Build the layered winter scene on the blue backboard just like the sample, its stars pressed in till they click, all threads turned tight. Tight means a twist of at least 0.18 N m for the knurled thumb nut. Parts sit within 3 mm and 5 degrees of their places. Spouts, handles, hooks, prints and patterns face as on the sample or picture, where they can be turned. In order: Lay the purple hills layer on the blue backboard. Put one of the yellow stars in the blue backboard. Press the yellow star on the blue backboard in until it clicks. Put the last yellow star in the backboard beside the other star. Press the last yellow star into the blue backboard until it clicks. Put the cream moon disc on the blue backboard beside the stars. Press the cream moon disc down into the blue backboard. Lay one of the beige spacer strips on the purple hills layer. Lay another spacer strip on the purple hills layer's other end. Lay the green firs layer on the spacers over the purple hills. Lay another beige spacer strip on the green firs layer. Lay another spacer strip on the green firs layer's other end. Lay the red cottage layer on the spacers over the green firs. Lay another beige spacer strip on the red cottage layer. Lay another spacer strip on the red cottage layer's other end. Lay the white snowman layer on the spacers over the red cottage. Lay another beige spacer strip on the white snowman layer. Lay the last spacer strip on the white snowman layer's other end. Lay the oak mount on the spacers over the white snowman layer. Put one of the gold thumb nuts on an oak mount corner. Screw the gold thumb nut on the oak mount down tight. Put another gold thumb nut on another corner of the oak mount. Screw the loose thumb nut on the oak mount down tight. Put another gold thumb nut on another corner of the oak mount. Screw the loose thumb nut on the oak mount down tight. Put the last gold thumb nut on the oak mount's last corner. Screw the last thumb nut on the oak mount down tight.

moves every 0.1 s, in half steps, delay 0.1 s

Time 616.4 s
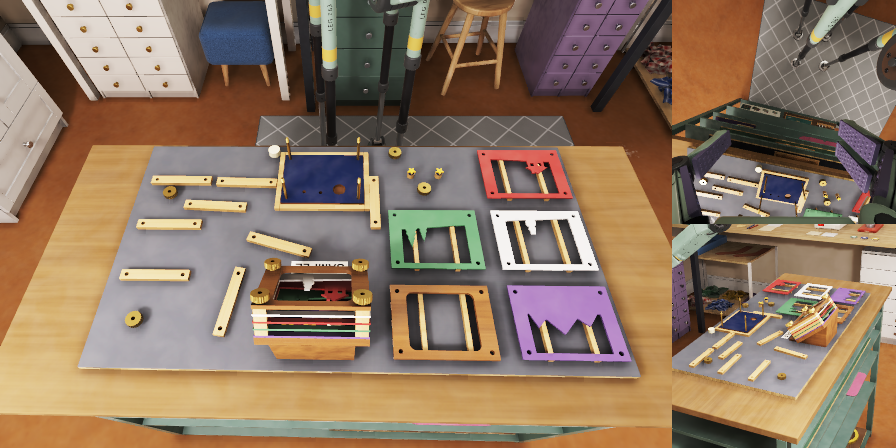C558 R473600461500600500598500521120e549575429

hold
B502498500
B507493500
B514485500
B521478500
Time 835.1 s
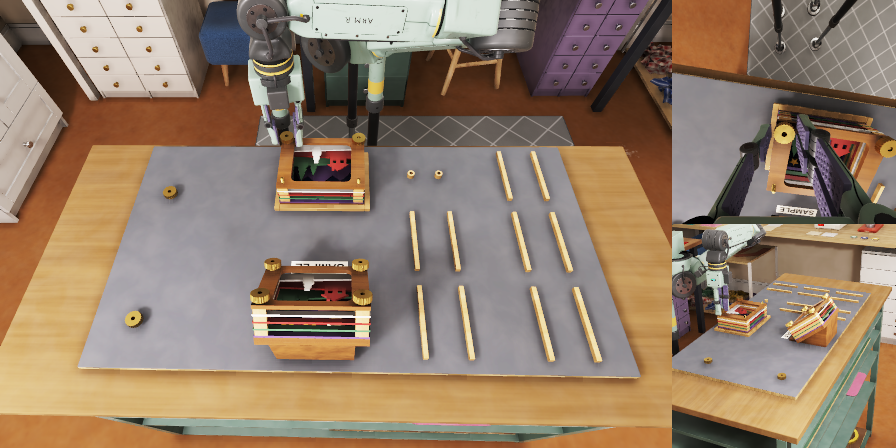C558 R473637388500600501597500523032e562589398

R500500500500384500500e499498503
R502500499500386500500e499496506
R500500500500386500500e500496504
R500500500500384500500e501504497
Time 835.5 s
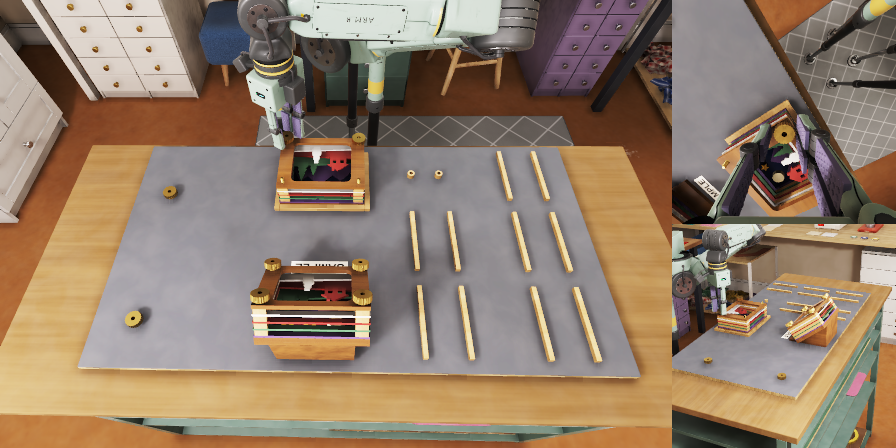C558 R473637388500600500547500588032e562589399

R500500500500382500500e500506496
R500500500500386500500e500502500
R500498500500384500500e499498503
R500498500500382500500e500500500
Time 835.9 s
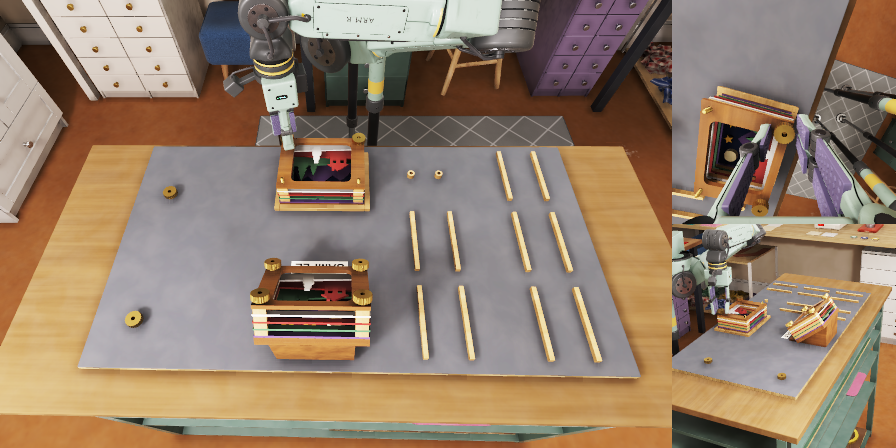C558 R473637388500600500466500594032e562589398

R500500500500384500500e500500500
R500502500500386500500e500498500
R500500500500384500500e500504496
R500500500500382500500e500504496
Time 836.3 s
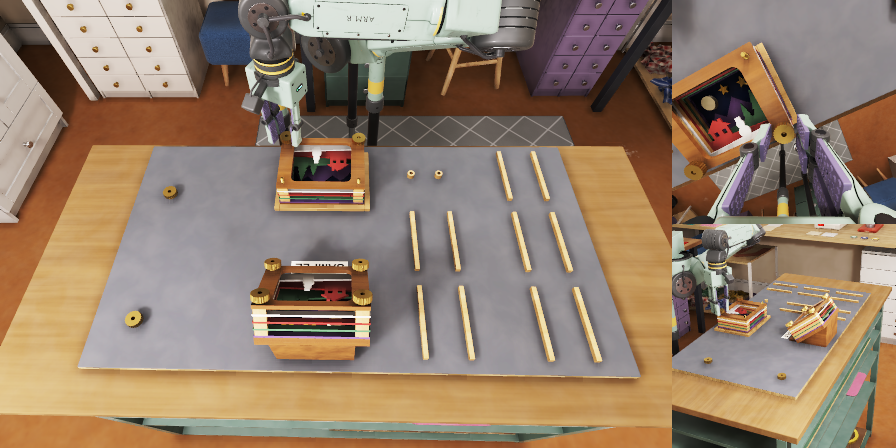C558 R473637388499600500407500537032e562589399

R500500500500384500500e500500500
R500500500500386500500e500494504
R500500500500386500500e500494504
R500500500500392500483e498498501
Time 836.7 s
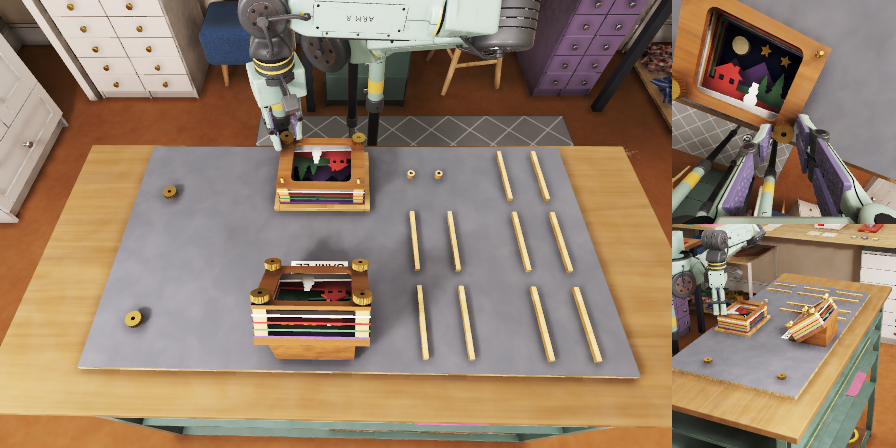C558 R473637388500600499411499454032e562589399

R500500500500430500500
R500498500500474500500
hold
hold
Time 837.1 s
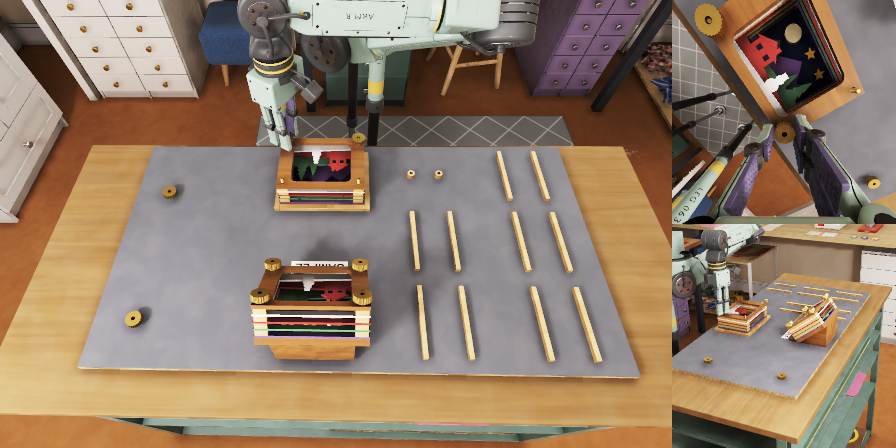C558 R473637388500600499445499416024e562588400

hold
hold
hold
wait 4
R500498500500546500500e498538468
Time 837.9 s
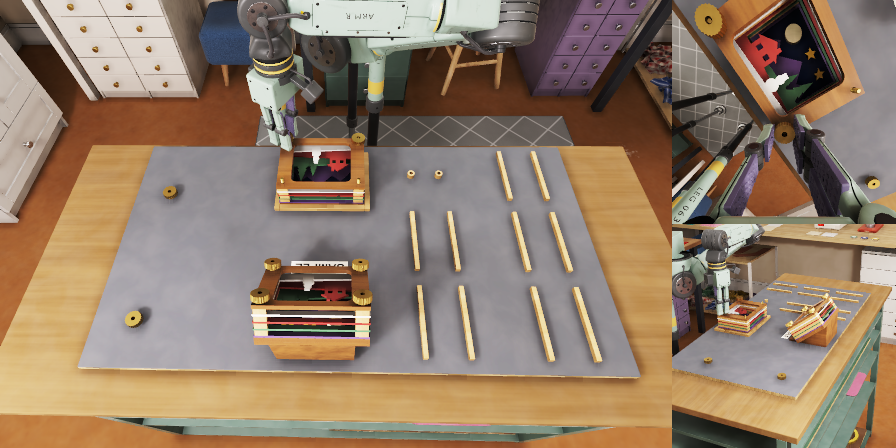C558 R473637388500600499445500416024e562588400

R500498500500594500500
R500500500500616500500e493556455
R500498500502616499500e494522480
R500498500500616500500e498508494
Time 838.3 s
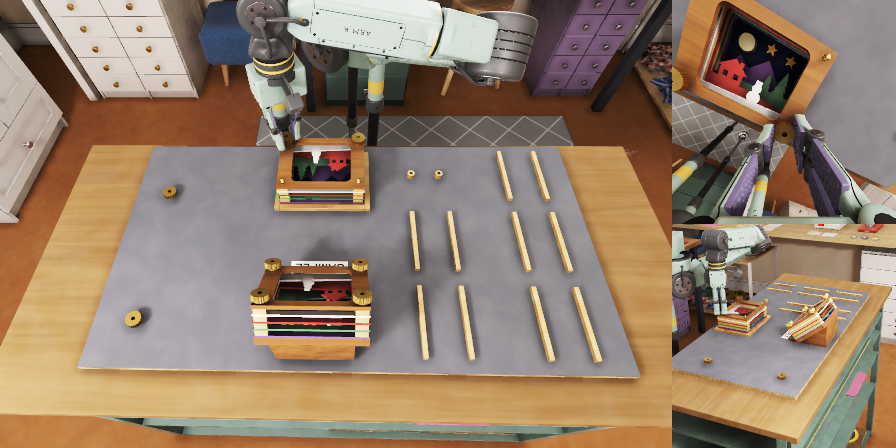C558 R473637388500600499406500465024e561597392

R500498500500616500500e501504497
R500498500500616500500e498504497
R500498500500614500500e499502498
R500498500500616500500e499500498
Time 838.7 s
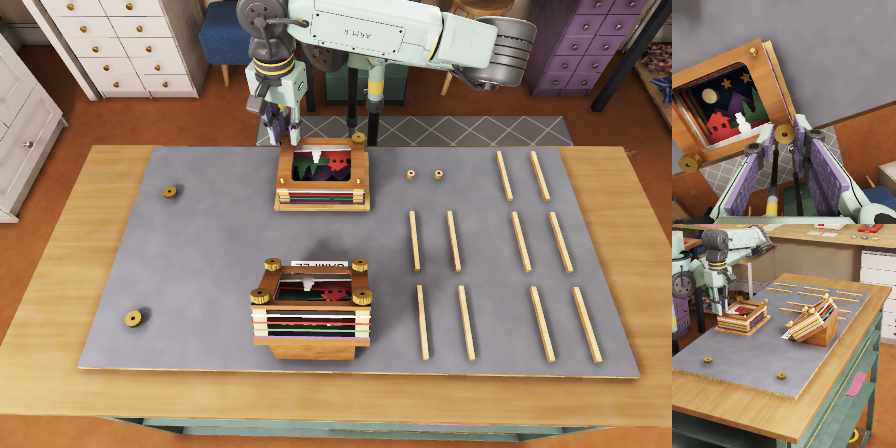C558 R473637388499600500412500548024e561599391

R500498500500612500500e498496501
R500500500500616500500e498496501
R500500500500616500500e498498501
R500498500500616500500e499500498
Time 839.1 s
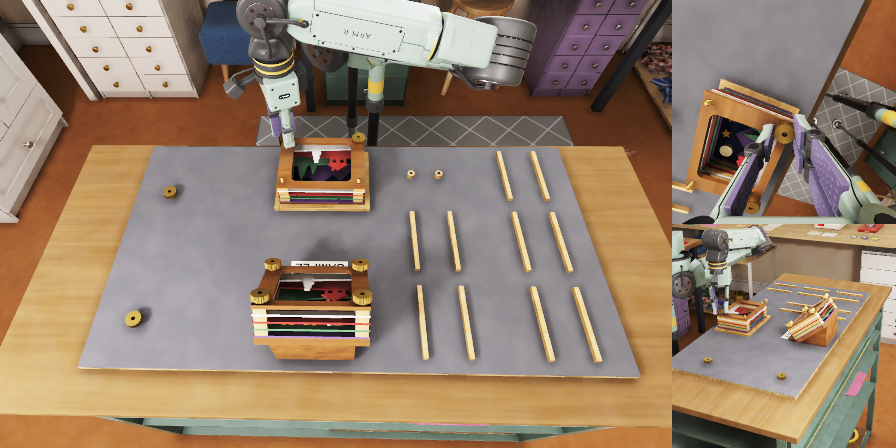C558 R473637388499600500476500597024e561598391

R500498500500614500500e498502497
R500498500500616500500e498502497
R500500500499616498500e498502497
R500500500500618500500e499500498
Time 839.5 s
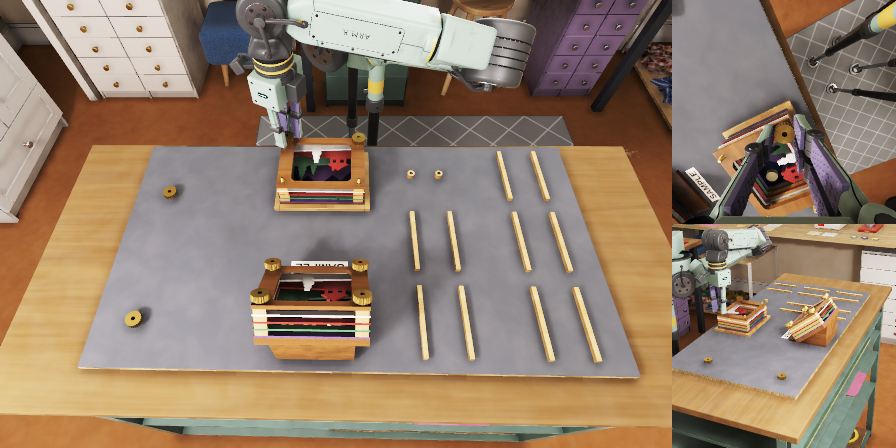C558 R473637388500600500557500582024e560599390

R500498500500614500500e501496502
R500498500500616500500e501496502
R500500500500616500500e498498501
R500498500500614500500e499500498
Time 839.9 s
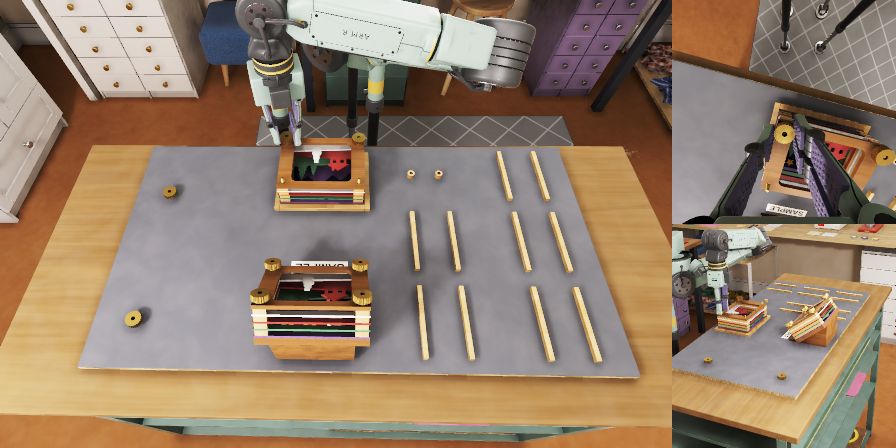C558 R473637388500600500599500512024e560599390

R502498499500614500500e499502498
R502498499500618500500e499502498
R500500500499616498500e500502496
R500500500498616501500e493530478
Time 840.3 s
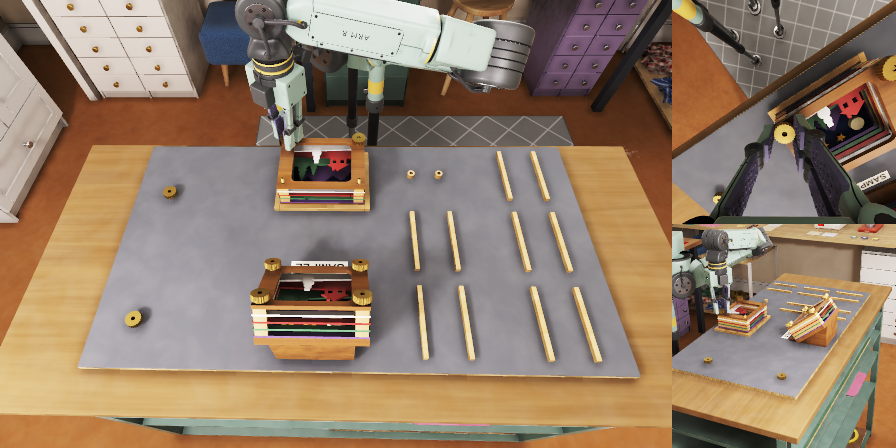C558 R473637388500600500575500434024e560599390

R500498500500608500510
R500498500500568500508
hold
hold
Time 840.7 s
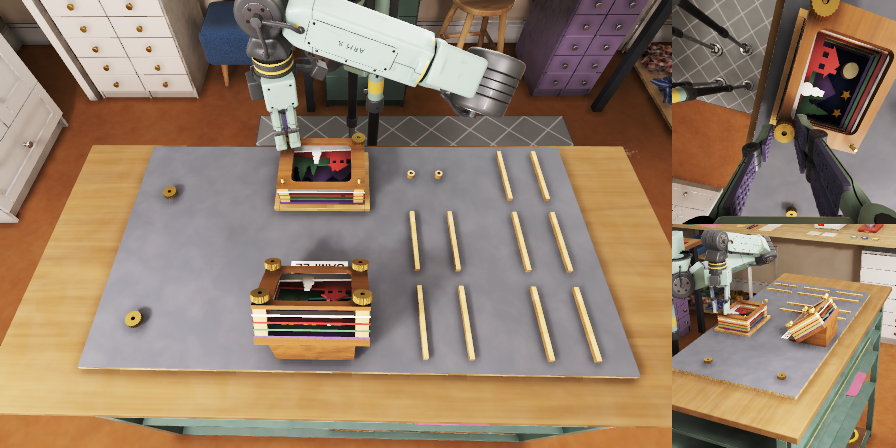C558 R473637388500600500523500403031e557607384

R501500502500500500500
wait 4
R500502500
hold
hold
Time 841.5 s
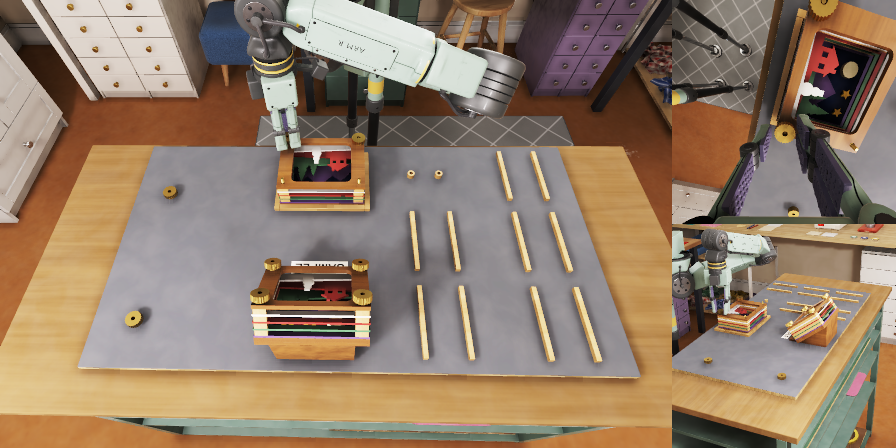C558 R473637388500600500523500403032e557608384

hold
R500500500500452500500e511466524
R500500500500406500500
R500500500500388500500e519422559
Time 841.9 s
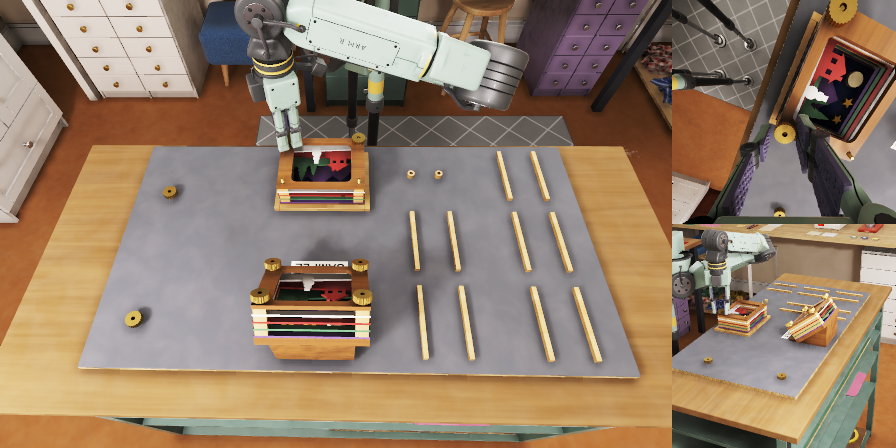C558 R473637388500600500545500411032e558605386

R500500500500386500500
R499500498500384500500e509446544
R500500500501386502500e503480519
R500500500501384502500e503494508
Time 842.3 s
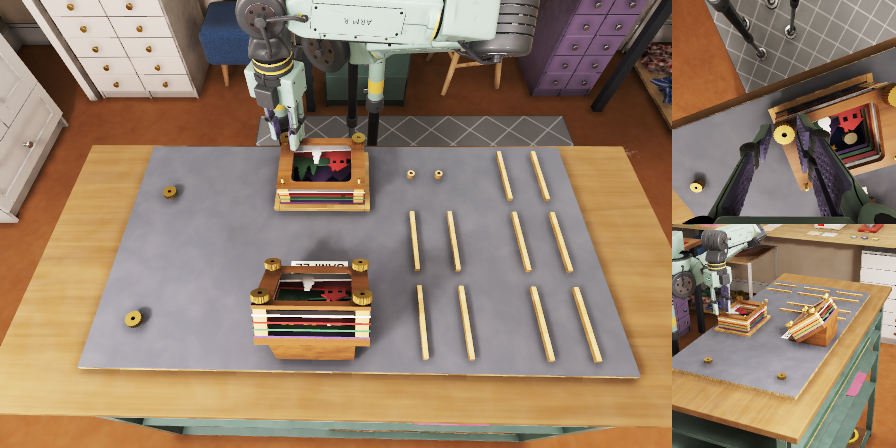C558 R473637388501600500596499473032e561590397

R500498500500384500500e500496504
R500500500500386500500e500496504
R499500498500384500500e502498503
R500500500500384500500e501498502
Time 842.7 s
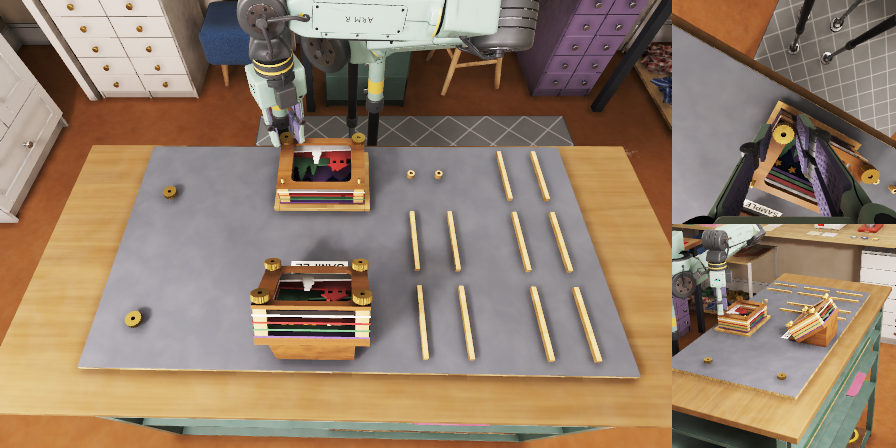C558 R473637388500600500583500555032e562589398

R500500500500386500500e501500502
R500500500500384500500e501500502
R500500500500386500500e500508496
R500500500500386500500e501508494
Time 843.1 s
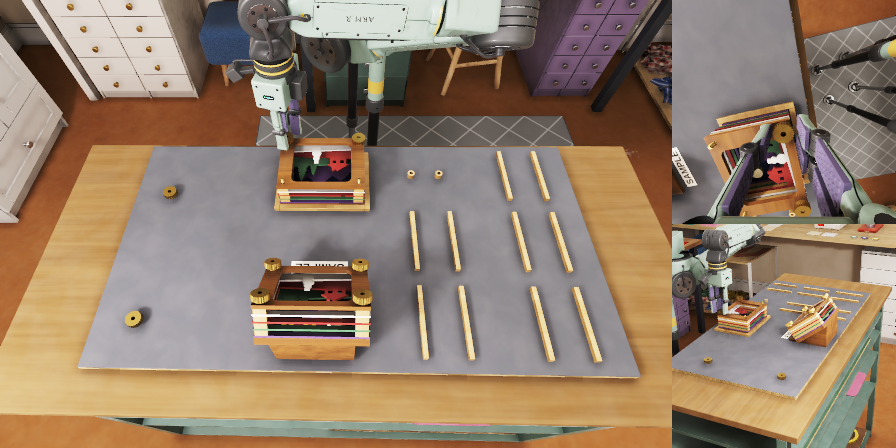C558 R473637388500600500515500599032e562589399

R500500500500384500500e501504497
R502500499500386500500e501498502
R500500500500386500500e500494504
R500500500500384500500e499492506
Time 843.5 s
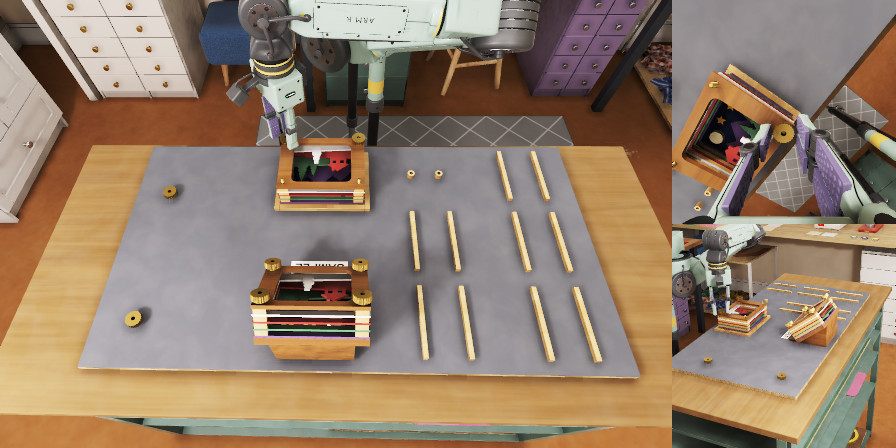C558 R473637388499600500436500577032e562589398

R500500500500382500500e499502498
R500500500500386500500e500506496
R500500500500386500500e499502498
R500500500500384500500e498498501
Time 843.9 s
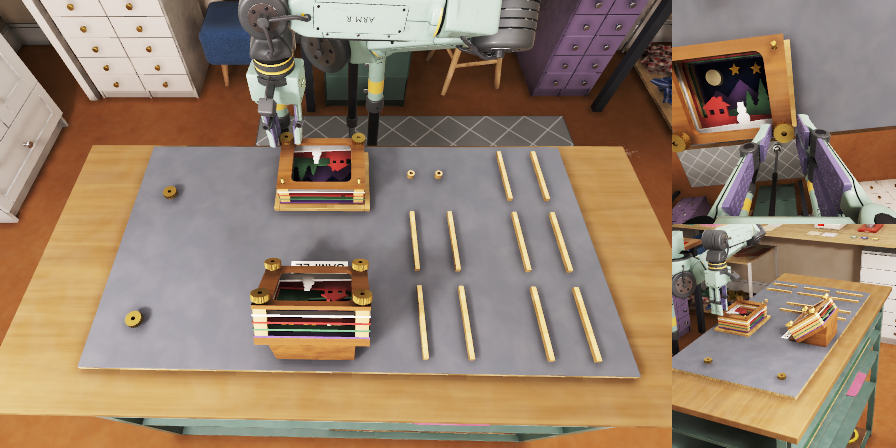C558 R473637388500600500400500502032e562589398

R500500500500386500500e500498500
R500500500500384500500e500500500
R501500502500392500483e500484514
R501500502500432500500
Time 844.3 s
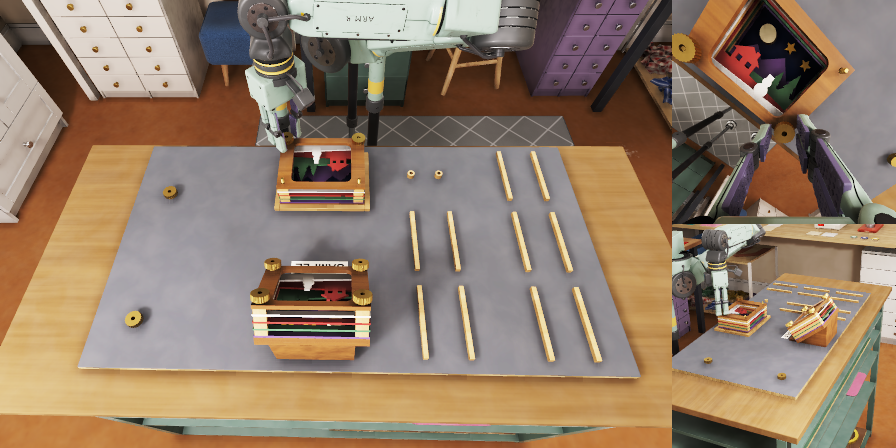C558 R473637388500600499431499427032e562589399

R500498500500472500500
R500500500
hold
hold
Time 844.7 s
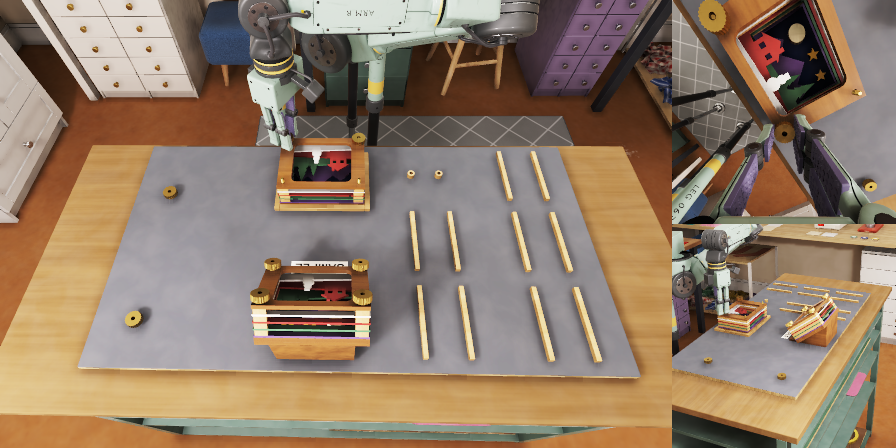C558 R473637388500600499448500414024e562586401

hold
hold
R500500500500548500500e499536469
R500500500500594500500
R499500498500614500500
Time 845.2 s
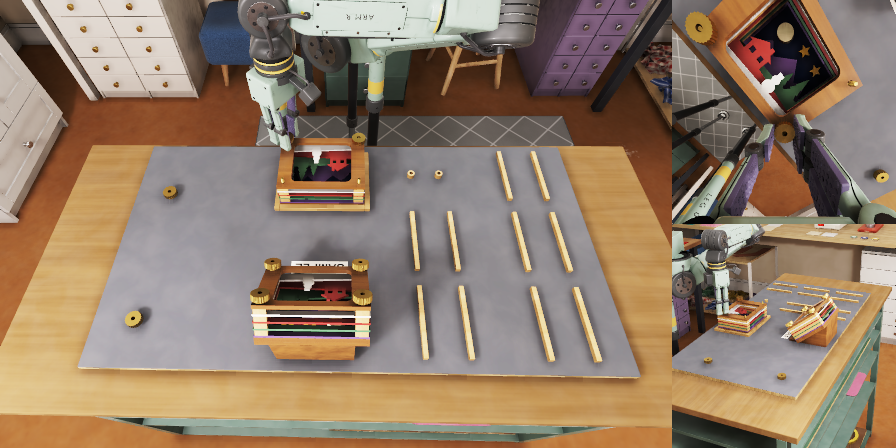C558 R473637388500600499430500429023e562588399

R499500498500614500500e492546462
R500500500500616500500e498520485
R500500500500616500500e500502500
R500500500500616500500e499498503
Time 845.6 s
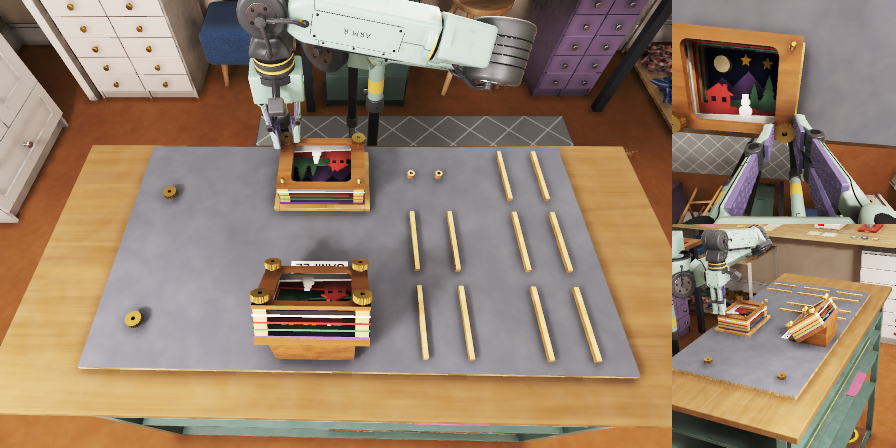C558 R473637388500600499400500505023e561598391

R500500500500614500500e498498501
R498500501500614500500e499500498
R499500503500614500500e499502498
R501500502500616500500e499504498
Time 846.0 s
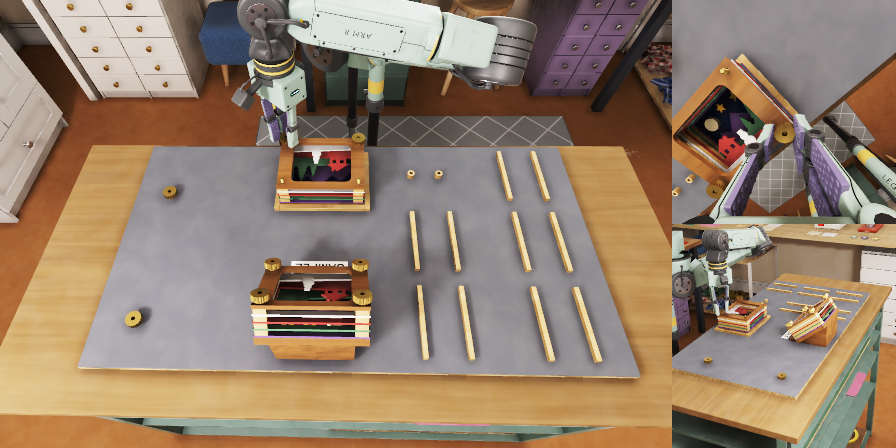C558 R473637387499600500437500577023e561598391

R500500500500616500500e498504497
R500500500500614500500e496500498
R500500500499616498500e497496499
R500500500499616498500e498494501
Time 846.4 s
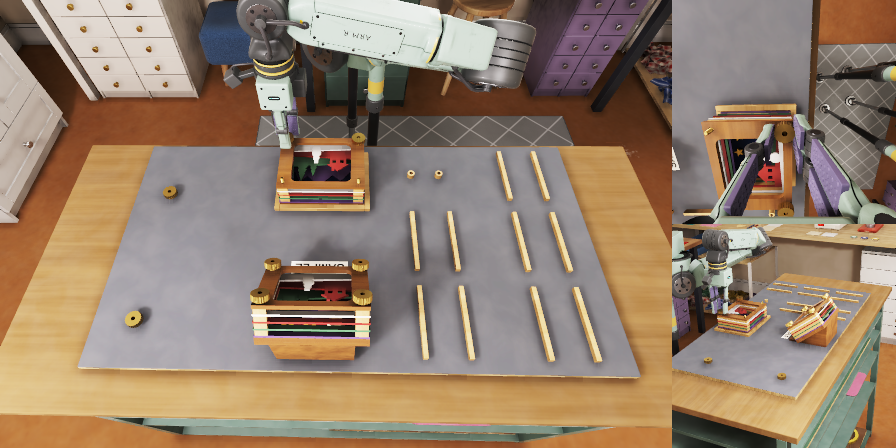C558 R473637388499600500516500599023e561599390

R501500502500614500500e501498502
R501500502500616500500e500500500
R500500500500618500500e499500498
R500500500500616500500e498502497
